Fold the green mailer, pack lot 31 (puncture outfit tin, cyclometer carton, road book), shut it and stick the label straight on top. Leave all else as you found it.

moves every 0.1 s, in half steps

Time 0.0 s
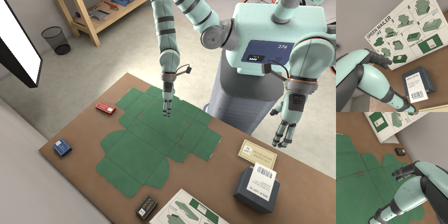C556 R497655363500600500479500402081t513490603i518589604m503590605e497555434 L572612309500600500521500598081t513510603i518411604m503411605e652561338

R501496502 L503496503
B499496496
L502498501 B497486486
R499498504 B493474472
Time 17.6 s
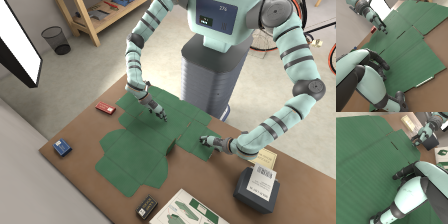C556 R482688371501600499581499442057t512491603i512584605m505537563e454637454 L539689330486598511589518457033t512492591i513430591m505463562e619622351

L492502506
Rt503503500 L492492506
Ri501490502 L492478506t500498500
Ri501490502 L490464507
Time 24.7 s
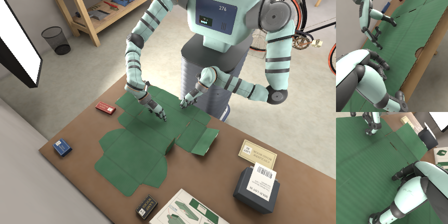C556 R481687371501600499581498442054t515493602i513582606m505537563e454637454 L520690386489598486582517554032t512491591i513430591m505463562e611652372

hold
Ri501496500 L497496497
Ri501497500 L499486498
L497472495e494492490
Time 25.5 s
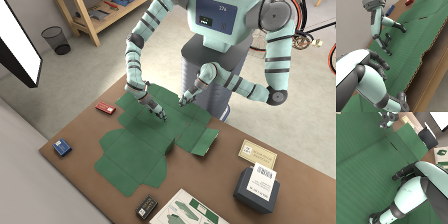C556 R481687371501600499581498442054t515493602i513582605m505537563e454637454 L518681383489598486582517554034t514493592i513430591m505463562e609650369

Ri501494502 L482460476t498496498
L483468479t498496498
Ri501493502 L504488507t498496498
L529514539e517516519
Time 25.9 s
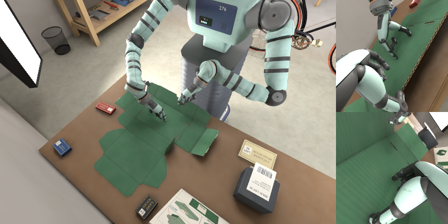C556 R481687371501600499581498442054t515493602i513582606m505537563e454637454 L517677382489598486582517554030t512490591i513430591m505463562e607649368

L530548542e525518522
Ri501494501 L521572529t500501500e523514521
Ri502495501 L511550513t501502501
L503516503
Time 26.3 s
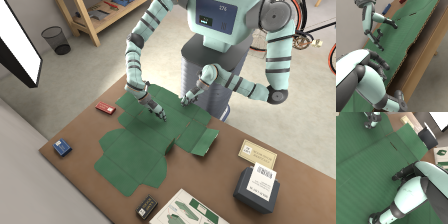C556 R481687371501600499581498442054t515493602i513582606m505537563e454637454 L521688388489598486582517554031t512490591i513430591m505463562e611652372

Ri502496501
hold
hold
Ri502497500 L486498482
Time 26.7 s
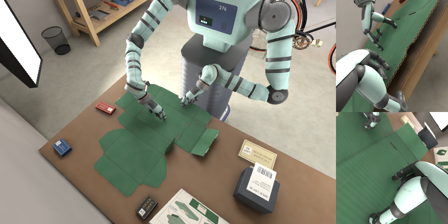C556 R481687371501600499581498442054t515493602i513582606m505537563e454637454 L521688387489598486582517554031t513491591i513430591m505463562e612652372

L475492464
L473468463500502500500
L474444466e476474468
Ri501495501 L470440460e470470467
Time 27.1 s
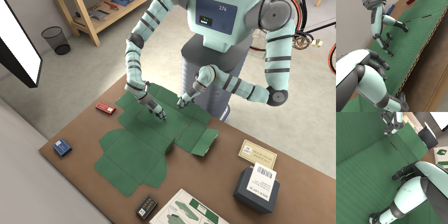C556 R481687371501600499581498441054t515493602i513583605m505537563e454637454 L515681379489598486583517553033t514492592i513430591m505463562e607648367

L463448452e467468468
Ri502494502 L456466442e469466471
Ri502493502 L451488437t498498499
Ri502492502 L453510437
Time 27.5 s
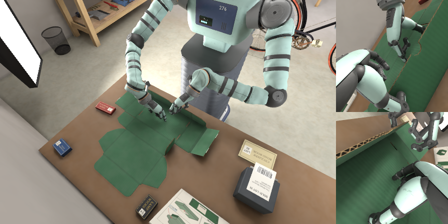C556 R481687371501600499581498442054t515493602i513582605m505537563e454637454 L505676366489598486583517554033t514493592i513430591m505463562e601641361

L459524445t498498498
L474518466
Ri502492502 Lt497497498
Lt497497499
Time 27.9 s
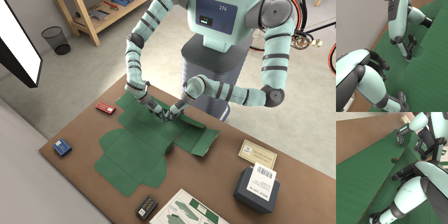C556 R481687371501600498581498441054t515493602i513582606m505537563e454637454 L501679361489598486583517554033t514492591i513430591m505463562e597640360

L500500500
L512488516t497497499
L528476535500500500500e516502500
Ri502493501 L537478548
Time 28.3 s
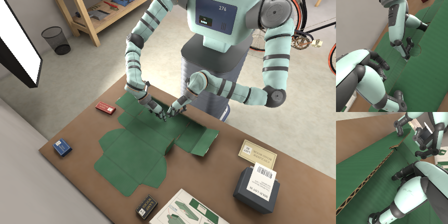C556 R481687370502600499581498441054t516493602i513582606m505537563e454637454 L505676366489598486583517554030t511489590i513430591m505463562e599640360

Ri502494501 L541490553
L539504554
Ri502495501 L541516547499502502500t500501500
L551510510497510512500t501502500e568486494
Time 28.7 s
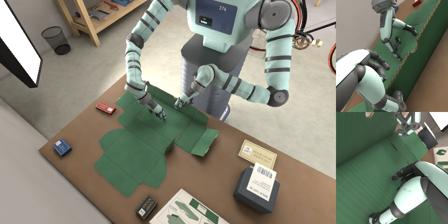C556 R481687371501600499581498441054t515493602i513582606m505537563e454637454 L514677376487598486583519552030t511489590i513430591m505463562e606645364

L564500472497520520500t502502501
L568496457495526524500
L568496457493526525500
L561504461494522523500
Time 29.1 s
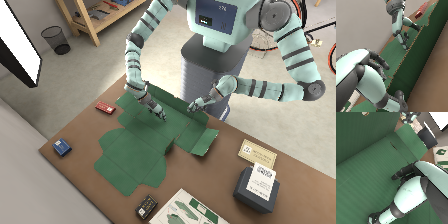C556 R481687371501600499581498441054t515493602i513582606m505537563e454637454 L528677366467593485586536535032t513491591i513430591m505463562e631632361

L550514468497520520500
L528512483499512512500
L509504496
hold
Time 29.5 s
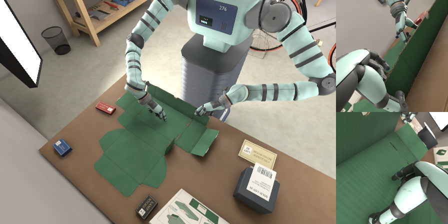C556 R481687371501600499581498441054t515493602i513582606m505537563e454637454 L534679363459590487586543528032t513491591i513430591m505463562e641628364

Ri502494501
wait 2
L498496501
L497496503
hold
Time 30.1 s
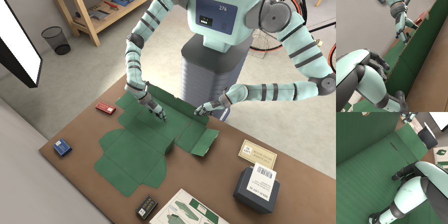C556 R481687371501600499581498441054t515492602i513582605m505537563e454637454 L533679363459590487586543529032t513491591i513430591m505463562e641628364

Ri502493502
hold
hold
hold
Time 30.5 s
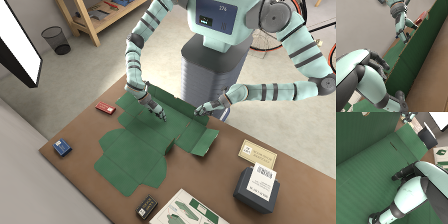C556 R481687371502600499581498441054t515492602i513582606m505537563e454637454 L533679363459590487586543529032t513491591i513430591m505463562e641628364

L483488479500516500500
Ri502494501 L463478461500534500500
Ri502495501 L450474465500544500500
L443474482500550500500
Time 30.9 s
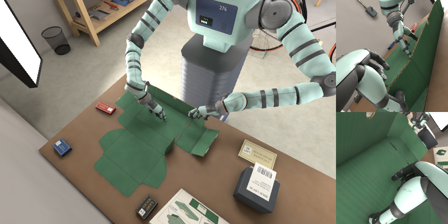C556 R481687370502600498581498441054t515492602i513582606m505537563e454637454 L526676358457590496590543510032t513491591i513430591m505463562e633618355

Ri502496501 L437476501500552500500
L437480518500552500500
L442486536501552498500
Ri501497500 L451494549501552498500
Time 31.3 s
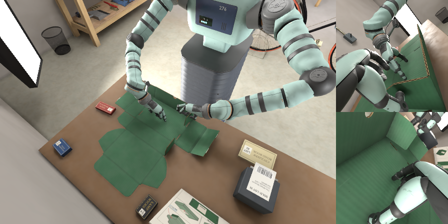C556 R481687371502600499581498441054t516492602i513582606m505537563e454637455 L512672363460590515585543469032t513491592i513430591m505463562e612604345

L468500564500550500500t500499499
L483504574500548500500e434496498
L499514577501544498500e448506502
L509522571501538498500
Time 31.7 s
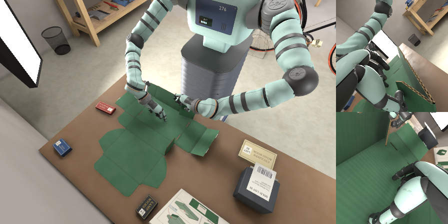C556 R481687371501600499581498442054t515493602i513582605m505537563e454637454 L510675379468590528569543442031t512491591i513430591m505463562e597602344

Ri502495501 L509512542500522500500
L504500509500504500500
Ri502494502 L494486471500484500500t500501500
Ri502493502 L488476440500470500500
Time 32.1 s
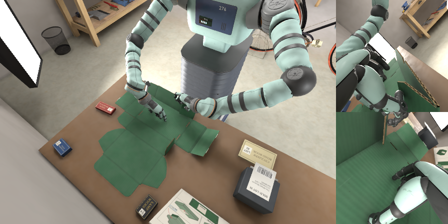C556 R481687371501600499581498442054t515493602i513582605m505537563e454637454 L509674378467590527570543443031t512491591i513430591m505463562e596602344

Ri502492502 L495480428500460500500
L505480431500456500500
L506446458500472500500
L501416488
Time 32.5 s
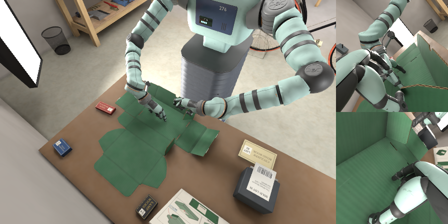C556 R481687370502600499581498442054t516492602i513582606m505537563e454637455 L510665366462590518582543461032t512491591i513430591m505463562e605598343

L500440500500498500500
L499478502
hold
hold
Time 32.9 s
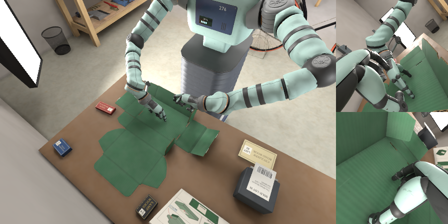C556 R481687371502600499581498441054t515492602i513582606m505537563e454637454 L510660366462590518582543462032t512491591i513430591m505463562e606592343

R494472507501502502500t500502503i501493502 L480502505494508490500t500501501i500498502
R483436508501508502500t498507501i500492495 L460504508488514478500t500507508i500492509
R453436505496518501500t498513494i499493487 L452504507483514472500t500510512i500487513
R424462506489530501500t498515487i499496485 L454504510483514472500t500516511i500486510
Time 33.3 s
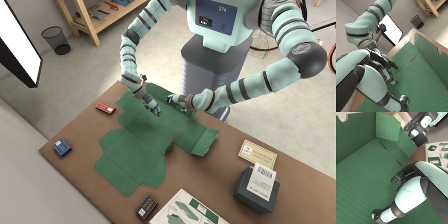C556 R476678371500600498577498436042t514499603i513571602m505537563e449633458 L503662366475596514583528453042t513497598i512422600m505463562e590582344

R411482506487536501500t499513494i499499498m500500499 L456502508482514474500i501490504
R410490504485538500500t499515496i501491500m501500497 L459506507484512475500t502508501i501495500
R410494502485538502500t499499497i500500496m501500500 L463522506486512477500t500504499
R408496501485538502500t499499500i500499498m500499500 L472538505486510482500
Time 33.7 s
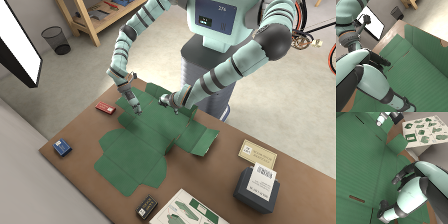C556 R453676371497599486552489415026t513513594i513566594m506537562e445633468 L493666367497600503581504441060t513510603i513411604m505463562e568574353

R408496501485540502500t500505499i501494498m500500499 L484550504493506490500
R412502502487538503500t500497498i500502498m500500501 L497558503
R435528503489528501500t500501499i500498498m500500499 L504564501
R458548501491518502500t500495498i499505497m500500501 L504562499
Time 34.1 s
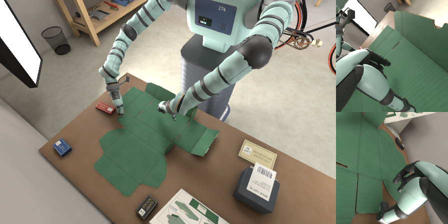C556 R435680371493597478530481407026t513512593i513566593m505537562e444635473 L492680367500600501580501440061t512511603i513411604m505463562e560583356

R482536499495510503500t499497498i499504499 L504550501
R498512501499504502500t500497498 L503538503
L504534501
R504496501 L502532501
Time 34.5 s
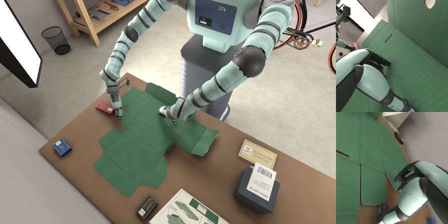C556 R433683372491597477527480406031t513509591i513570592m505537562e446637473 L492688367500600501580501440063t513513602i513411604m505463562e559592356

L504524501
Lt500497501
hold
Lt502496501
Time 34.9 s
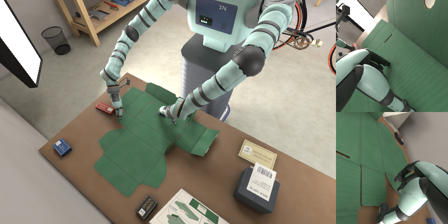C556 R434683372491597477528480406031t513509591i513570592m505537562e446637472 L492688367500600501580501440063t512513602i513411604m505463562e559593356

Lt501496502
Lt501495502
R501498496
Lt501495501
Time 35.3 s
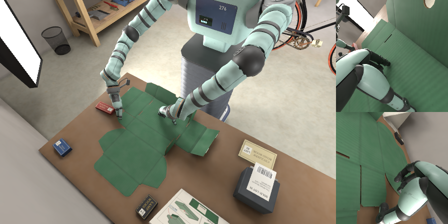C556 R434683371491597477528480406031t513509591i513570592m505537562e446637472 L492688367500600501580501440063t513512603i513411604m505463562e559593356

R501498496 Lt501494501
Lt501494502
Lt501493502
Lt501493502
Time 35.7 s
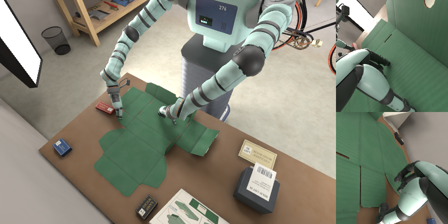C556 R434683371491597477528480406031t513509591i513570592m505537562e446637472 L492688367500600500580500440063t513513602i513410604m505463562e559593356

R498504499 Lt501492502
R498518499 Li500501501
R498526499
R496530501 Lt501491502
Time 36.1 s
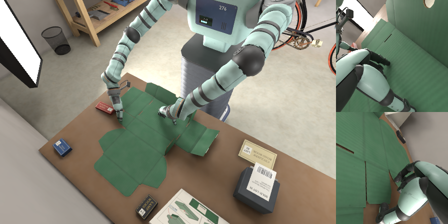C556 R433688371491597477528480406031t513509591i513570592m505537562e447638471 L492688367500600500580500440063t513512602i513410603m505463562e559592356

R503522497 Lt501492501
R511510491 Lt501493501i499503501
R513502489 Lt501494500
Lt501494501i499504502
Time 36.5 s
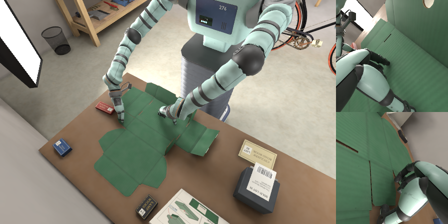C556 R435690371491597477528481406033t511508591i513570592m505537562e449640470 L492688367501600500580499440064t512512602i513409603m505463562e558592357

R507496491 Li500505502
R507484491
R508468492t503502500 Lt501492502
R513458489t504503499
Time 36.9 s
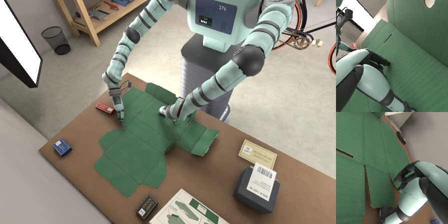C556 R435685370491597478528481406034t510506592i513570592m505537562e448638471 L492688367500600500580500440064t513513602i513411604m505463562e559593356

R516458486t504504499 Lt501491502i500504501
R522460481t505504498
R527464478t505505498
R530470475t506505498 Li500505502
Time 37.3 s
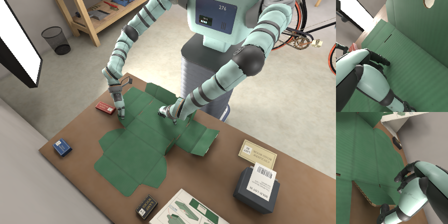C556 R439676367491597478528481406032t512509591i513570592m505537562e446635470 L492688367500600500580500440064t513513602i513410603m505463562e559593356

R509484490
R475508516 Lt501491502
R459536528 Li500506502
R466566526t501499500
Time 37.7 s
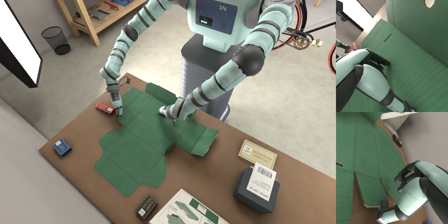C556 R434681370491597477528480406029t516512590i513570592m505537562e445635471 L492688367501600500580500440063t513512602i513410603m505463562e558592357

R481564515t498498501
R493532504t497497501 Li500507502
hold
R501498498500502500500
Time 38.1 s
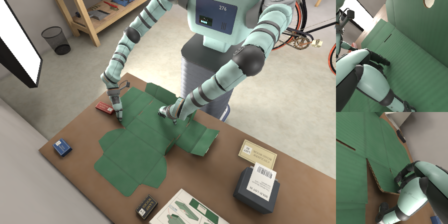C556 R433688372491597477527480406031t513509591i513570592m505537562e448639472 L492688367500600500580500440064t513512602i513410603m505463562e559592356

hold
Li500508502
hold
R506500493 Li500509503
R522500481 Li500509503
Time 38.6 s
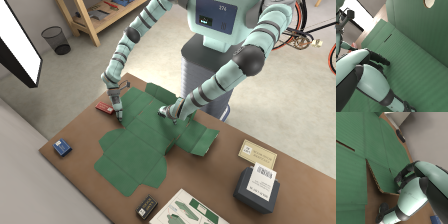C556 R433688371491597477527480406032t513509591i513570592m505537562e448639472 L492688367500600500580500440064t513513602i513410603m505463562e559592356

R537486471
R540452468 Li500509502
R548434463 Li500510502
R561444453 Lt500491503i500511503
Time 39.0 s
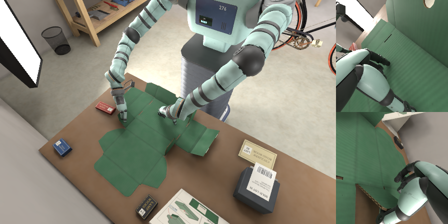C556 R442679365491597477527480406032t512509591i513570592m505537562e447637467 L492688367500600500580500440064t513513602i513410603m505463562e559592356

R569468445 Li500512503
R572498443 Lt500490503i500514504
R569528447 Lt501490502i501514503
R557558458 Li501515503
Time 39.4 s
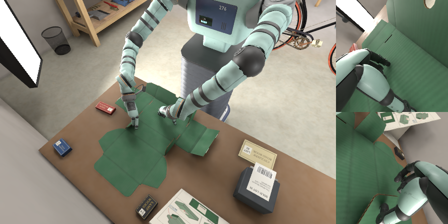C556 R458679353491597477527480406032t513509591i513570592m505537562e454638456 L491688367499600501580501440064t513514602i513411604m505463562e559593356

R540562470 Lt500491502
R518536486
R499498502
R482466512 Lt500492501
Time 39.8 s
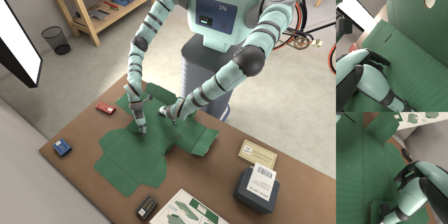C556 R463686349491597477527480406032t512509591i513570592m505537562e458640453 L491688367500600501580501440064t513513602i513411603m505463562e559593356

R467444522t501500499 Lt500493501
R453448533
R453452543500498500500 Lt500492502
R463442552501496498500t499500500
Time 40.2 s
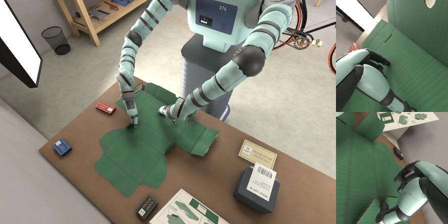C556 R454674356491597477527480406031t513509591i513570592m505537562e450636460 L491688367500600501580501440064t513513602i513411603m505463562e559593356

R472444565503490497500
R470470579506480493500
R466496590507472491500
R465506594507470491500
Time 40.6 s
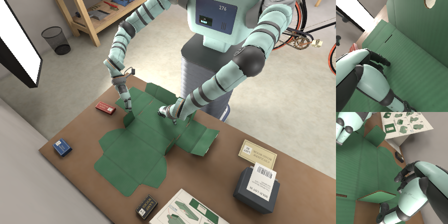C556 R447667374498598479539481410031t512509591i513570592m505537562e442631475 L491688367499600501580501440064t513513602i513411603m505463562e559593356

R464510592507470490500
R464512592509468490500
R464514592509468490500 Lt500492501
R466520590507470490500
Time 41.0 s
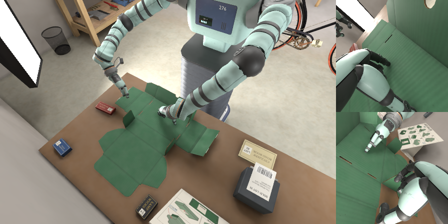C556 R440670395508598485558483420031t512509591i513570592m505537562e439629488 L491688367499600501580501440064t513513602i513411603m505463562e559593356

R471538575507474491500
R484570541505484495500 Lt500492502
R494576515
R499544504 Lt500491502
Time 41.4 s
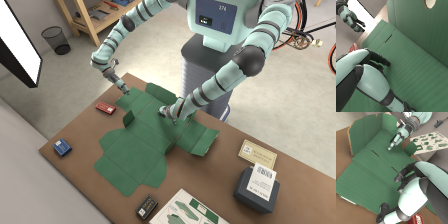C556 R436683406514598489567482428031t512509591i513570592m505537562e441633490 L491688367499600501580501440063t512513601i513412603m505463562e559593356

hold
hold
hold
R501500498 Lt500491502
R501510496
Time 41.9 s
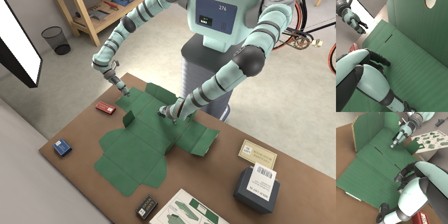C556 R436684406514598489567482428031t512509591i513570592m505537562e442633490 L491688367500600501580501440063t513513602i513412603m505463562e559593356

R501520496
R501524496500498500500
R501524496 Lt500490502
R509514490
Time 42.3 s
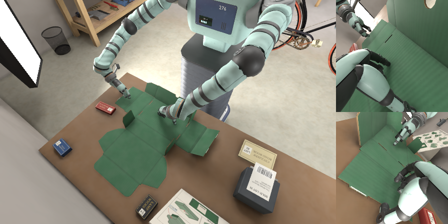C556 R436690406514598489567482428031t512509591i513570592m505537562e443636488 L491688367500600501580501440063t513513602i513412603m505463562e559593356

R516504486
R513502489 Lt500490503
R511502491t501502500
R508492492
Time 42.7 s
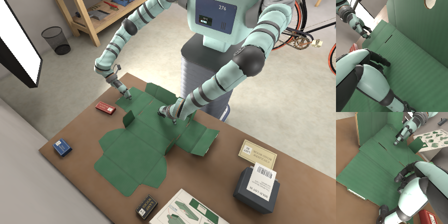C556 R437689405513599489567483428034t512506591i513570592m505537562e443636487 L491688368499600501580501440063t512514602i512412604m505463562e559593356

R510478493
R513466489t502504499 Lt500490502
R516460486t502505498
R521460483t502507498 Li501514503
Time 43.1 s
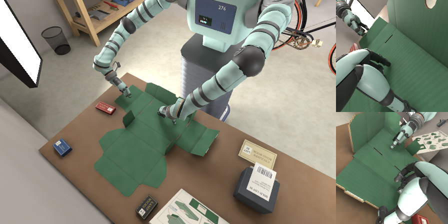C556 R438683404513599489567483428036t512505592i513570592m505537562e442634489 L491688367499600501580501440063t513513602i513412604m505463562e559593356

R526464482
R531470478t502508497 Lt499492501
R534476474t502509497
R537482473t502509497 Lt500492501
